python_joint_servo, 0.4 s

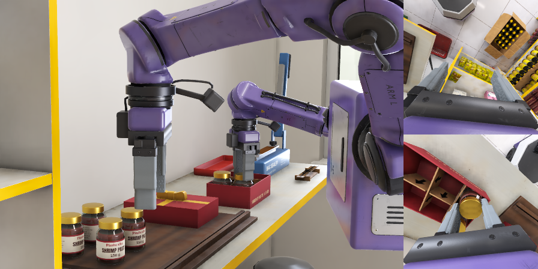R joints 128 118 67 101 -56 -132 7, 296 -629 927, 0 1 -100, -44 90 1, 46. L joints 164 46 29 115 -21 -94 67, 426 252 1076, 0 0 -100, 0 100 0, 94. Torso joints 721. Base. Camera 294 1179 1290, 6 -99 -14, -100 -7 1
right.servo_j([2.231, 2.051, 1.175, 1.755, -0.974, -2.305, 0.118])
right.gripper.move(0.046)
left.servo_j([2.857, 0.800, 0.513, 2.015, -0.365, -1.633, 1.171])
left.gripper.move(0.094)
torso.move(0.721)
base.move(0.000, 0.000, 0.000)

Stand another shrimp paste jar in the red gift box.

right.servo_j([2.232, 2.050, 1.173, 1.752, -0.975, -2.303, 0.115])
right.gripper.move(0.068)
left.servo_j([2.856, 0.799, 0.514, 2.014, -0.364, -1.633, 1.171])
